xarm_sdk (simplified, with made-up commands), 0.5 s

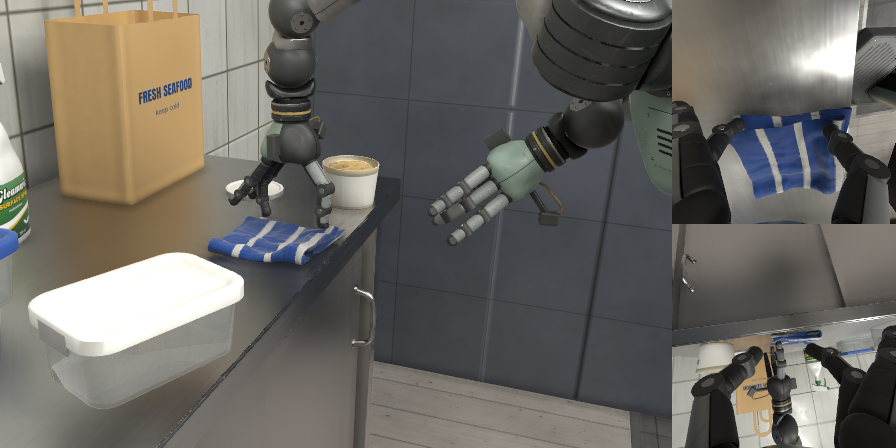R 331 261 71, 38 68 -63, -83 54 9, 50, tips 0 -34 145, 23 103 129, 0 33 147, -23 103 129. L 491 445 29, -3 -2 -100, -78 -63 4, 91, tips 0 55 145, 23 -100 131, 0 -54 147, -23 -101 130. Camera -587 735 423, 89 -30 -35, -31 -95 3
right.set_servo_cartesian([330.5, 261.4, 71.4, 172.2, 50.7, -129.2])
right.set_gripper_position(335)
right.move_thumb(0.0, -34.4, 145.0)
right.move_index(23.0, 102.7, 129.0)
right.move_middle(0.0, 33.0, 146.7)
right.move_ring(-23.0, 102.8, 129.1)
left.set_servo_cartesian([491.3, 444.7, 28.6, 177.7, 0.1, -51.1])
left.set_gripper_position(616)
left.move_thumb(0.0, 55.5, 144.8)
left.move_index(23.0, -100.0, 131.5)
left.move_middle(0.0, -53.6, 146.9)
left.move_ring(-23.0, -101.3, 130.4)

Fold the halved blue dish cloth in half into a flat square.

right.set_servo_cartesian([330.2, 261.0, 71.6, 172.1, 50.8, -129.2])
right.set_gripper_position(338)
right.move_thumb(0.0, -34.8, 144.9)
right.move_index(23.0, 102.2, 129.4)
right.move_middle(0.0, 33.3, 146.4)
right.move_ring(-23.0, 102.3, 129.4)
left.set_servo_cartesian([491.2, 445.6, 19.0, 178.0, 0.0, -51.0])
left.set_gripper_position(618)
left.move_thumb(0.0, 55.4, 145.5)
left.move_index(23.0, -103.2, 128.4)
left.move_middle(0.0, -54.0, 146.9)
left.move_ring(-23.0, -103.5, 128.2)
